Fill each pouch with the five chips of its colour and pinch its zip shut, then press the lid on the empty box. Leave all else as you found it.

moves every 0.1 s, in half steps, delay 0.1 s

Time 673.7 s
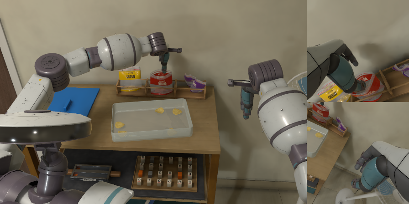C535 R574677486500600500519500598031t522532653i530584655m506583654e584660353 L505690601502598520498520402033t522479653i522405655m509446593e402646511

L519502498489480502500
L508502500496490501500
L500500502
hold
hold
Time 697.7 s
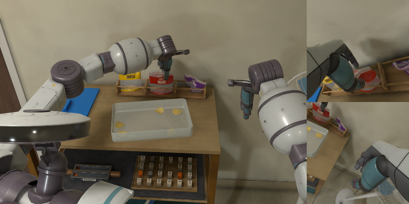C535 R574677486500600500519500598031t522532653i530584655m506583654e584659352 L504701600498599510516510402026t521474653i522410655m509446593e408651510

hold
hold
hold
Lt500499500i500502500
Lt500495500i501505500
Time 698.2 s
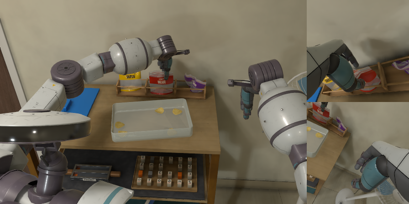C535 R574677486500600500519500598031t522532653i530584655m506583654e584659352 L504701600498599510516510402026t521474653i522410655m509446593e408651510

Lt500494500i501506500
Lt500495500i501506500
Lt500496500i501506500
Lt500496500i501506500
Lt500496500i501506500
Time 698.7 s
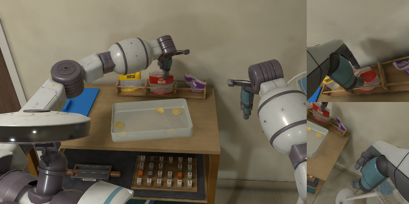C535 R574677486500600500519500598031t522532653i530584655m506583654e584659352 L504701600498599510516510402015t522467653i524419655m509445593e408651510

Lt500496500i500506500
Lt500495500i500506500
Lt499495500i500506500
Lt500495500i501506500
Lt500495500i501506500
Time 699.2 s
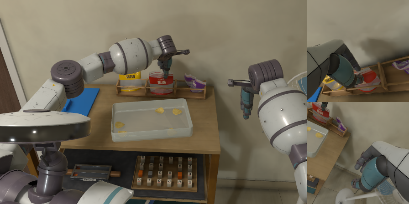C535 R574677486500600500519500598031t522532653i530584655m506583654e584659352 L504701600498599510516510402003t521460653i524428655m509445593e408651510

Lt500495500i501506500
Lt500495500i501506499
Lt500495500i501506499
Lt500494500
Lt500493499
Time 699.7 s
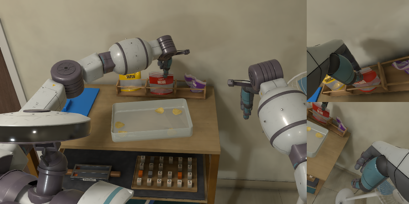C535 R574677486500600500519500598031t522532653i530584655m506583654e584659352 L504701600498599510516510402000t521455654i525434656m509445593e408651510

Lt500494498i500505498
Lt501489497i501509497m500500498
Lt501485496i502513496m500501496
Lt501484495i502512496
Lm500500496
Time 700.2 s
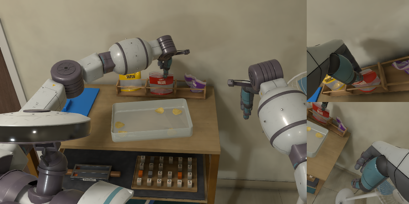C535 R574677486500600500519500598031t522532653i530584655m506583654e584659352 L504701600498599510516510402000t521456655i525436655m509446590e408651510

Lm500500496
Lm500500496
Lm500500496
Lm500500496
Lm500500496
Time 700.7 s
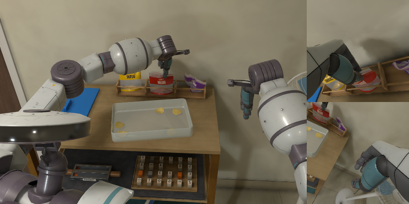C535 R574677486500600500519500598031t522532653i530584655m506583654e584659352 L504701600498599510516510402000t520456654i525436655m509446584e408651510

Lm500500496
Lm500499497
hold
Lm500499499
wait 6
Lt502485496i502512496
Lt502491497i501505498m500500503
Lt501500498i499493500m500500507
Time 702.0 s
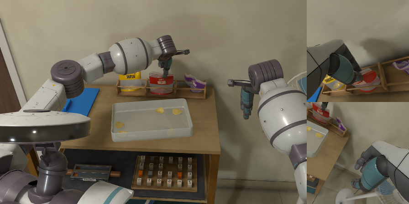C535 R574677486500600500519500598031t522532653i530584655m506583654e584659352 L504701600498599510516510402000t521456654i525436655m509445579e408651510

Lt501505499i498483502m500501513
Lt501507499i498481501m500501510
Lt500506500i499491499m500500507
Lm500500502
Li500502499
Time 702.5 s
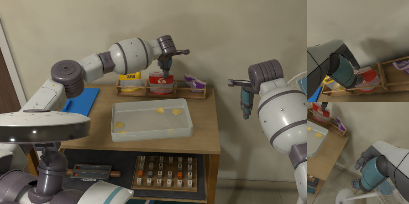C535 R574677486500600500519500598031t522532653i530584655m506583654e584659352 L504701600498599510516510402009t521462653i523419656m509446592e408651510

hold
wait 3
L498500501498500500500
L483500504492500498500
L472502506488500497500e478494507
L478500505490500498500
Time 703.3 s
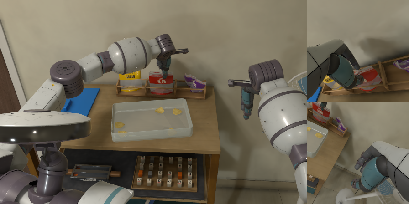C535 R575677486500600500519500598031t522532653i530584655m506583654e584659352 L502701600499600507516507402009t521463653i523421655m509446593e407651510

L494500501
Li500501500
Lt500496499i500504499m500500499
L500500500t501492498i501508498m500501496
hold
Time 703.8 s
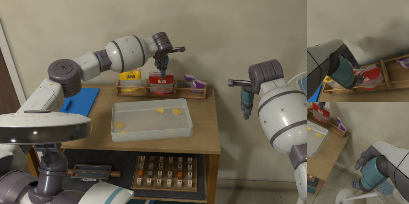C535 R575677486500600500519500598031t522532653i530584655m506583654e584660353 L500701601500600504516504401006t521461652i524424654m509446592e405651511

L498500501t500496499m500500496
Li500500501m500500496
Lt500502501i500498501m500500496
Lm500500496
Lt500502501m500499498
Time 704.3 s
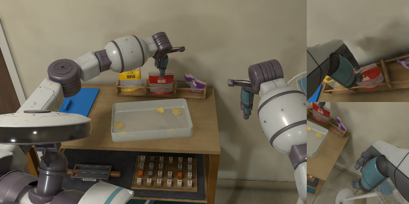C535 R575677486500600500519500598031t522532653i530584655m506583654e584660353 L500701601500600504516504401000t522456652i524428654m509446585e405651511

Li499498501m500499501
Lt499501501m500500503
Lt500501501m500500504
Lm500500503
Lt500499500i500501500m500500503
hold
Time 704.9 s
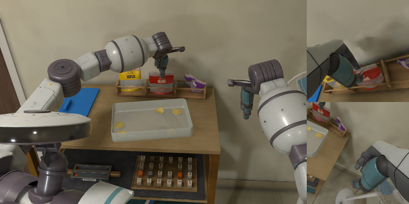C535 R574677486500600500519500598031t522532653i530584655m506583654e584660353 L500701601500600504516504401003t522459653i524425655m509446588e405651511

Lm500500502
hold
hold
hold
Lm500500501
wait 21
L501500502t500498500i500502500
L505500505498500500500t500495499i501505499m500500499
Lt500491498i501509498m500500496
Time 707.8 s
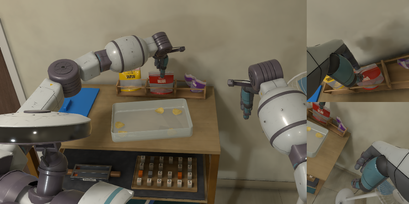C535 R574677486500600500519500598031t522532653i530584655m506583654e584660353 L500701601500600503516503401000t522457653i524427655m509446591e406651511

Lt500491497i501508497
Li501506498m500500496
Lt501493498i501506498m500500496
Lm500500496
Lm500500496
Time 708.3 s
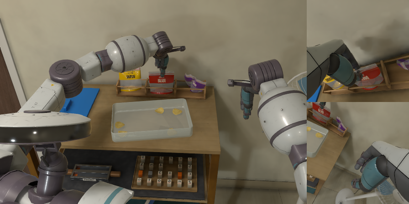C535 R574677486500600500519500598031t522532653i530584655m506583654e584660353 L501701601500600503516503401000t522453652i525431654m509446585e407651510

Lm500500496
Lm500500496
Lm500499497
hold
L502500500
hold
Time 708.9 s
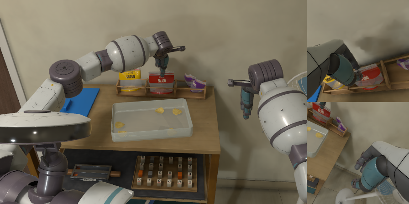C535 R574677486500600500519500598031t522532653i530584655m506583654e584660353 L501701601500600503516503401000t521453652i525431654m509445579e407651510

hold
hold
L500500500
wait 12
Lt501496499i501503499m500500502
Lt500503500i499497500m500503505
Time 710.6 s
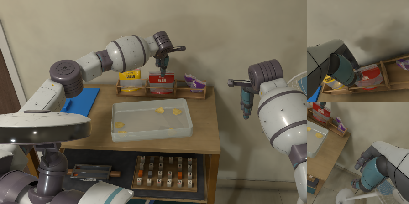C535 R574677486500600500519500598031t522532653i530584655m506583654e584660353 L501701601500600503516503401000t521453652i525431654m509445579e407651510

Lt500507501i499492501m500501511
Lt500509501i499492501m500500507
Lt500506501m500500504
Lm500500503
hold
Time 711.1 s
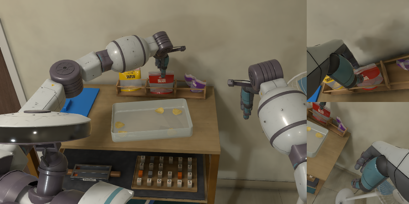C535 R574677486500600500519500598031t522532653i530584655m506583654e584660353 L501701601500600503516503401006t521461653i524423655m509446589e407651510

Lm499500503
Lm499499502
L498500500
L484500500
L467500502
L471500501
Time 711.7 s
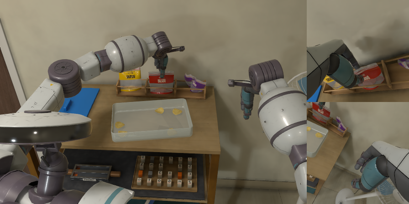C535 R575677486500600500519500598031t522532653i530584655m506583654e584660353 L499701601500600503516503401007t521462653i524423655m508445593e406651511

hold
hold
hold
hold
hold
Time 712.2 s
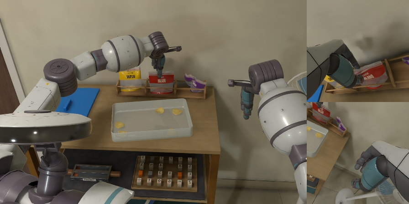C535 R575677486500600500519500598031t522532653i530584655m506583654e584660353 L496701601500600503516503401007t521462653i524423655m508445593e401651512

L498500501
hold
hold
hold
hold
hold
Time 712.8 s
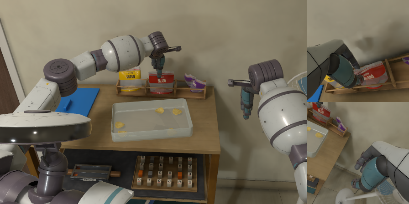C535 R575677486500600500519500598031t522532653i530584655m506583654e584660353 L496701602500600503516503401007t521462653i524423655m508445593e401651512

hold
hold
hold
hold
hold
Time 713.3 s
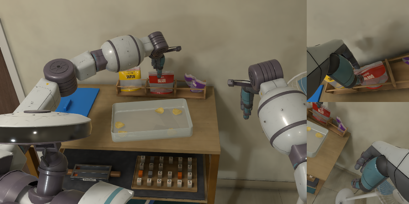C535 R574677486500600500519500598031t522532653i530584655m506583654e584660353 L496701602500600503516503401007t521462653i524423655m508445593e401651512

hold
hold
hold
hold
hold
hold
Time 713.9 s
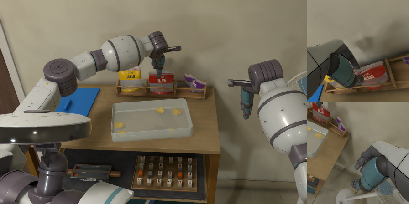C535 R574677486500600500519500598031t522532653i530584655m506583654e584660353 L496701602500600503516503401007t521462653i524423655m508445593e401651512

hold
hold
hold
hold
hold
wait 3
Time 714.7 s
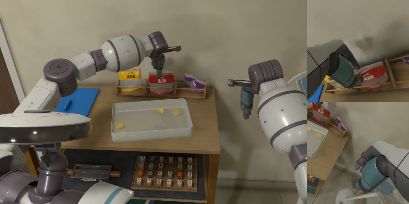C535 R574677486500600500519500598031t522532653i530584655m506583654e584660353 L496701602500600503516503401007t521462653i524423655m508445593e401651512

hold
hold
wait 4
Lt500497500i500502500
Lt500494500i500505500
Li500505500
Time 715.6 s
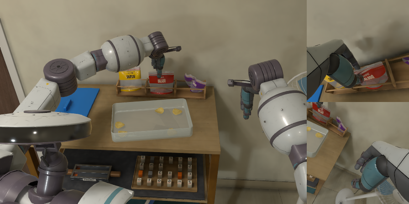C535 R574677486500600500519500598031t522532653i530584655m506583654e584660353 L496701602500600503516503401005t521460653i524424655m508445593e401651512

Lt500495500i501506500
Lt500495500i501506500
Lt500495500i501506500
Lt500495500i501506500
Lt500494499i501506499
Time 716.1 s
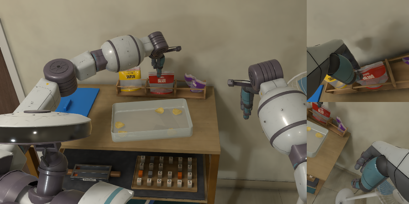C535 R574677486500600500519500598031t522532653i530584655m506583654e584660353 L496701602500600503516503401000t522453654i525431656m508445593e401651512

Lt500493499i501507498
Lt500494498i500506498
Lt500490497i501509497m500500498
Lt501487496i502513496m501501496
Lt501486496i502514496
Lm500500496
Lm500500496
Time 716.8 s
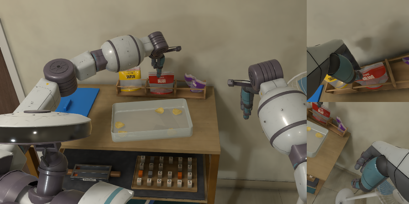C535 R574677486500600500519500598031t522532653i530584655m506583654e584660353 L496701602500600503516503401000t521453654i524432656m509446589e401651512

Li502514496m500500496
Lm500500496
Lm500500496
Lt502485496m500500496
Lm500500497
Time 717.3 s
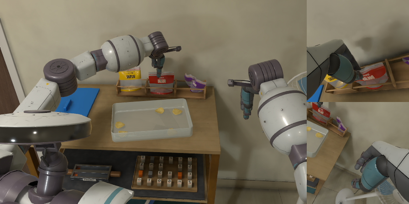C535 R574677486500600500519500598031t522532653i530584655m506583654e584660353 L496701602500600503516503401000t520453654i524432656m509446582e401651512

Lm500499497
hold
Lt502491496i501508497m500500502
Lt502501498i500498499m500501508
Lt502507499i499491499m500501511
Lt503509500i499489500m500499509
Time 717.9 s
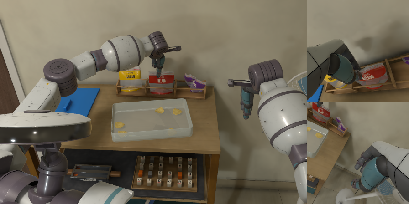C535 R574677486500600500519500598031t522532653i530584655m506583654e584660353 L496701602500600503516503401000t519453654i525432655m509446582e401651512

Lt501507500i499491500m500499506
Lt500503500i500497500
hold
hold
hold
L496500499
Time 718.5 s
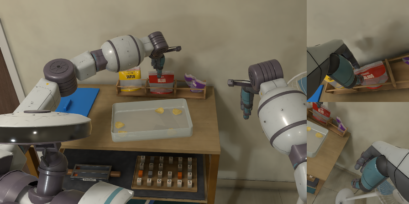C535 R574677486500600500519500598031t522532653i530584655m506583654e584660353 L496701602500600503516503401007t521462653i524422655m509445592e401651512

L480500499502500500500
L465500502504500501500
L471500501
hold
hold
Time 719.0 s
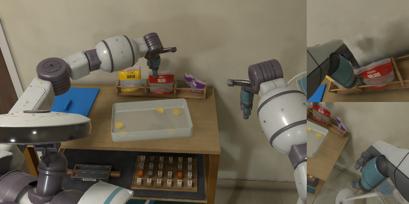C535 R574677486500600500519500598031t522532653i530584655m506583654e584660353 L490701602500600505516505401007t521462653i524422655m509445592e394650514

hold
hold
hold
hold
hold
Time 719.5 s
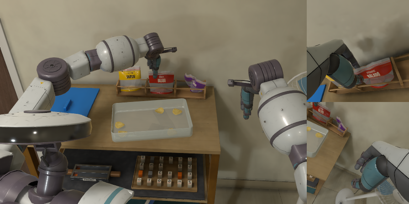C535 R574677486500600500519500598031t522532653i530584655m506583654e584660353 L491701602499600504516504401007t521462653i524422655m509445592e395650514

hold
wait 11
Lt500498500i500501500
Lt500494500i500504500
Li500505500
Lt500495500i500505500
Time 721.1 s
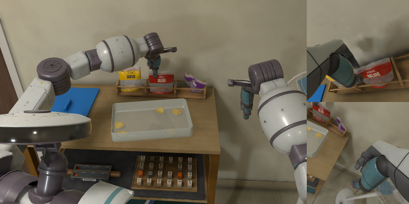C535 R574677486500600500519500598031t522532653i530584655m506583654e584660353 L491701602499600504516504401003t521458653i524425655m509445592e395650514

Lt500495500i501505500
Lt500496500i501505500
Lt500495500i501505500
Lt500495500i501505500
Lt500494499i501506499
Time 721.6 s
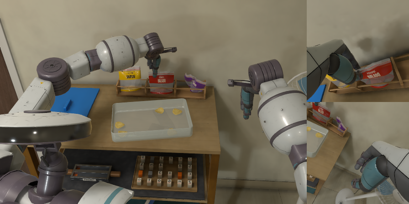C535 R574677486500600500519500598031t522532653i530584655m506583654e584660353 L491701602499600504516504401000t522453654i525431656m509445592e395650514

Lt500493499i501507498
Lt500494498i500506498
Lt501490497i501510497m500500498
Lt501487496i502514496m500501496
hold
Lm500500496
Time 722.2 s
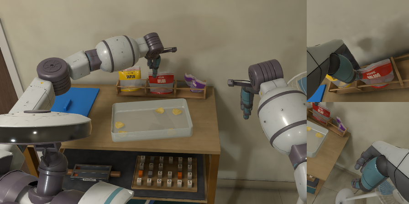C535 R574677486500600500519500598031t522532653i530584655m506583654e584660353 L491701602499600504516504401000t520452654i524432656m509446590e395650514

Lt502486496m500500496
Li502513496m500500496
Lm500500496
Lm500500496
Lm500500496
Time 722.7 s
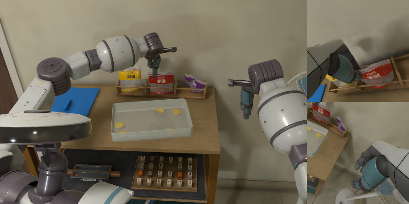C535 R574677486500600500519500598031t522532653i530584655m506583654e584660353 L491701602499600504516504401000t520453654i524432656m509446583e395650514

Lt502485496m500500497
Lm500499498
Lm500499498
Lm500499499
Lt502491497i502510497m500500502
Lt502501498i500499499m500500507
Lt502508499i499491500m500501513
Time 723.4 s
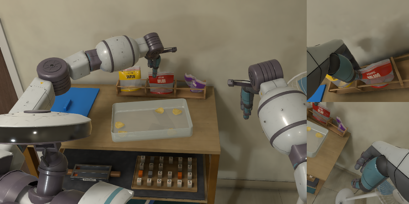C535 R574677486500600500519500598031t522532653i530584655m506583654e584660353 L491701602499600504516504401000t520452654i525431656m509445579e395650514

Lt501509499i498489499
Lt500508500i499492499
Li500498499m500500502
Lt500501500
hold
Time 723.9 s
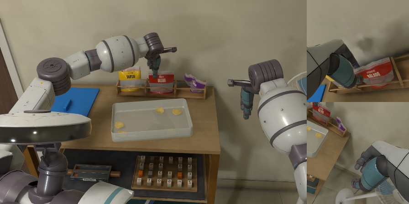C535 R574677486500600500519500598031t522532653i530584655m506583654e584660353 L491701602499600504516504401007t521461653i524422655m509446592e395650514

hold
L498498501
L485498503
L470498503498500500500
L475498502
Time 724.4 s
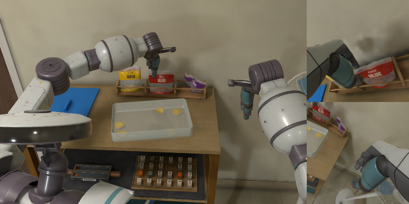C535 R575677486500600500519500598031t522532653i530584655m506583654e584660353 L489701602499600504516504401007t521461653i524422655m509446593e393650514

Le493490502
L500500500
hold
hold
hold
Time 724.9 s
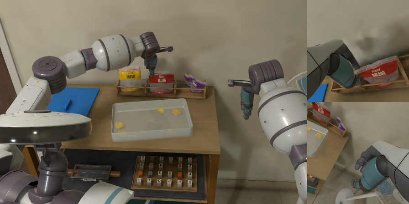C535 R575677486500600500519500598031t522532653i530584655m506583654e584660353 L487700602500600504516504401007t521461653i524422655m509446593e390649515

Lt500499500
Lt500495500i500504500
hold
Lt500496500i500504500
Lt500496500i500504500
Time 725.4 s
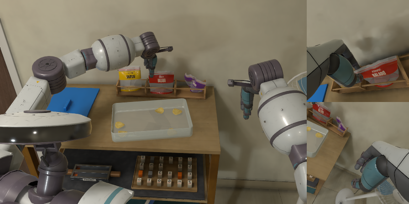C535 R575677486500600500519500598031t522532653i530584655m506583654e584660353 L487700602500600504516504401001t521457653i524426655m509446593e390649515

Lt500496500i500504500
Lt500496500i501504500
Lt500496500i501504500
Lt500496500i501504500
Lt500496500i500505500
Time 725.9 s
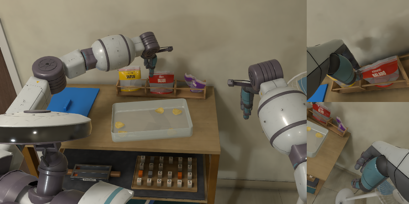C535 R574677486500600500519500598031t522532653i530584655m506583654e584660353 L486700602500600504516504401000t522452653i525431655m509446593e390649515

Lt500494500i500506500
Lt500493499i501507498
Lt500494498i501506498
Lt501489496i502510497m500500498
Lt502483495i502512496m500501496
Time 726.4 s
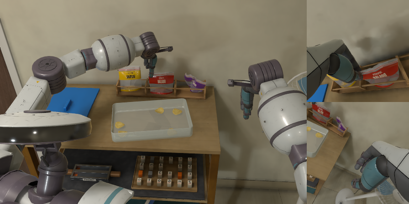C535 R574677486500600500519500598031t522532653i530584655m506583654e584660353 L486700602500600504516504401000t521455655i525435655m509446593e390649515

Lt502481495i502512496
Lm500500496
Lm500500496
Lm500500496
Li502511496m500500496
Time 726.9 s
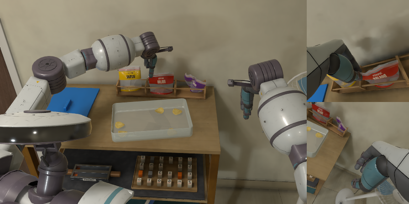C535 R574677486500600500519500598031t522532653i530584655m506583654e584660353 L486700602500600504516504401000t519455655i526436655m509446586e390649515

Lm500500496
Lm500500496
Lm500499497
Lm500499498
Lm500499498
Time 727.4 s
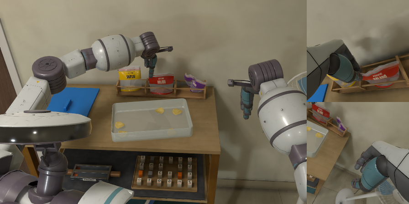C535 R574677486500600500519500598031t522532653i530584655m506583654e584660353 L486700602500600504516504401000t519455655i526438654m509446580e390649515

Lm500499498
Lt504484496i500507498m500499500
Lt503495497i498493501m500501506
Lt503507498i497484501m500501511
Lt503510498i497483501m500499509
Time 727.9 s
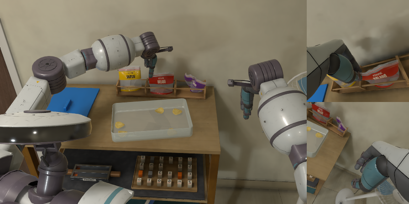C535 R574677486500600500519500598031t522532653i530584655m506583654e584660353 L486700602500600504516504401000t518454654i525435655m509446583e390649515

Lt502512499i498482500m500499508
Li499492499m500500505
Lt500502500i500498499m500500502
Lm500501501
hold
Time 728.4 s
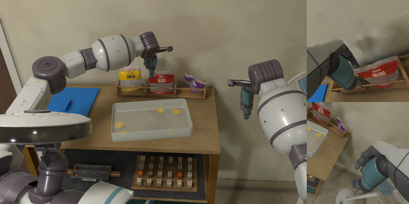C535 R574677486500600500519500598031t522532653i530584655m506583654e584660353 L486700602500600504516504401014t521466653i523418655m509445593e390649515

hold
L500490500
L500476500
L500466500
L500466500
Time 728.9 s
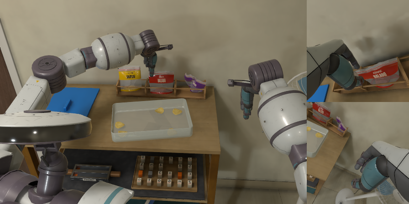C535 R574677486500600500519500598031t522532653i530584655m506583654e584660353 L486697602500600504516504401013t521465653i523418655m509446593e390648514

L500476498
L502490499
hold
hold
hold
